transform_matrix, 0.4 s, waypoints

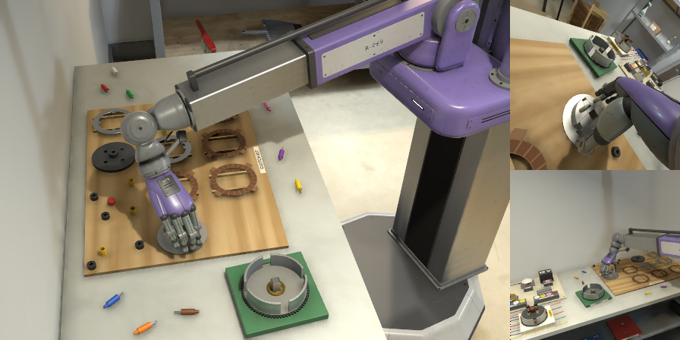R 729 114 895, 0 0 -100, -20 98 0, 89, tips 15 -4 122, 21 100 120, 4 101 123, -12 101 119, -28 98 100. Base. Camera 977 974 1847, -32 -67 -67, -90 43 0
matrix: -0.980 -0.197 0.002 0.729 -0.197 0.980 0.001 0.114 -0.002 0.001 -1.000 0.895; gripper: 0.089; thumb: 0.015 -0.004 0.122; index: 0.021 0.100 0.120; middle: 0.004 0.101 0.123; ring: -0.012 0.101 0.119; little: -0.028 0.098 0.100
base: 0.000 0.000 0.000

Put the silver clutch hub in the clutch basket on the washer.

matrix: -0.982 -0.188 -0.006 0.729 -0.188 0.982 -0.001 0.114 0.006 0.000 -1.000 0.895; gripper: 0.085; thumb: 0.015 -0.001 0.122; index: 0.022 0.098 0.121; middle: 0.004 0.095 0.123; ring: -0.012 0.096 0.120; little: -0.028 0.096 0.101
base: -0.001 0.001 0.000
